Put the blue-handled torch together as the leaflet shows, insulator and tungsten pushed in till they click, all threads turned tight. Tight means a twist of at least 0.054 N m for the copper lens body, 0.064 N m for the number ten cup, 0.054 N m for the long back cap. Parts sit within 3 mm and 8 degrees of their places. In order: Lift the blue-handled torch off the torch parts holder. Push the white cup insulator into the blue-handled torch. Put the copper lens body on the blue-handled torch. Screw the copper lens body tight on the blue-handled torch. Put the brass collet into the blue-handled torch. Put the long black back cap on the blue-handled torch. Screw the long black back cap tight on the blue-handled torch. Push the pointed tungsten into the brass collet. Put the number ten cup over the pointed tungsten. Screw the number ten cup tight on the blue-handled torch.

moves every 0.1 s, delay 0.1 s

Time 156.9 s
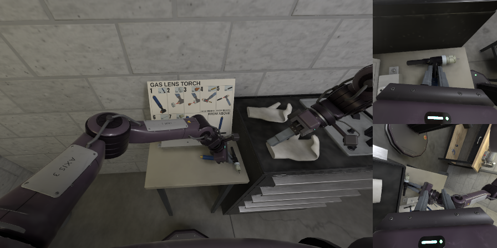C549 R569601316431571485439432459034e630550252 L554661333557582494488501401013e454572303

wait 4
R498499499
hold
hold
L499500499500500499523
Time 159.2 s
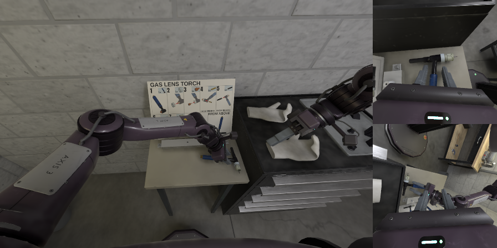C549 R569601316431571485439432459034e630550253 L551657333558582495489502401036e449569304

L480471501
L483477500
L488484500
L494491499
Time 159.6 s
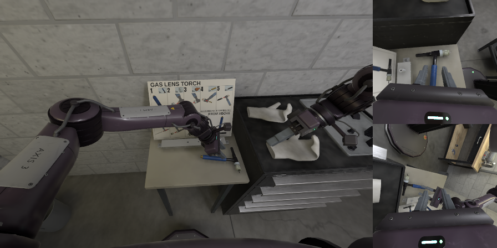C549 R569601316431571485439432459034e631550253 L543645334558581495489502401036e439562305

hold
L499499499
hold
hold
hold
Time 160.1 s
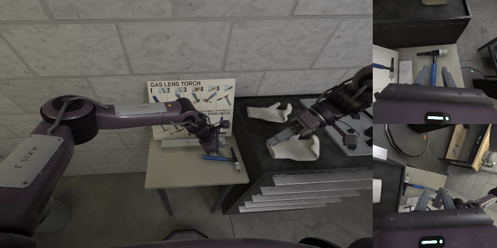C549 R569601316431571485439432459034e631550253 L542643334558582495488502401036e437561305

hold
L497499499
L496499499
hold
hold
